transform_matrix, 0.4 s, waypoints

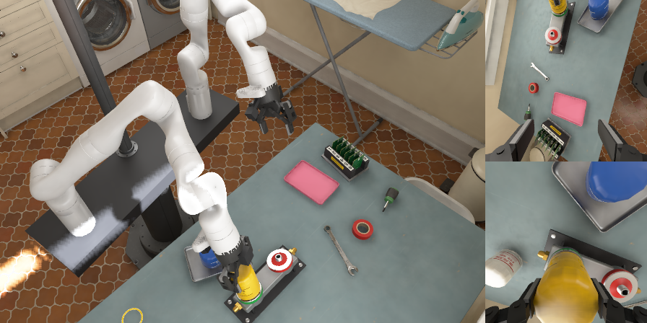R 680 -219 945, 34 -5 -94, -19 97 -12, 67. L 540 162 1079, 44 -16 -88, -90 -7 -44, 85. Camera 943 -514 1960, -38 47 -80, 81 58 -4
right matrix: -0.921 -0.190 0.340 0.680 -0.220 0.974 -0.051 -0.219 -0.321 -0.121 -0.939 0.945; gripper: 0.067
left matrix: -0.005 -0.896 0.445 0.540 -0.984 -0.074 -0.159 0.162 0.175 -0.439 -0.881 1.079; gripper: 0.085

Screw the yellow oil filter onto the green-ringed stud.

right matrix: -0.940 0.062 0.336 0.679 0.047 0.998 -0.053 -0.219 -0.339 -0.034 -0.940 0.946; gripper: 0.057
left matrix: -0.005 -0.895 0.445 0.539 -0.984 -0.074 -0.160 0.162 0.176 -0.439 -0.881 1.079
